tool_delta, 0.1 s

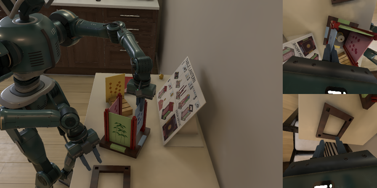R -138 769 640, 36 93 -13, 77 -22 60, 36. L 29 682 872, 0 100 1, -94 -1 35, 2. Base. Camera 895, 3 57 82, 100 -5 0

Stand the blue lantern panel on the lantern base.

R500500500 L500500528500500500498 B500500500
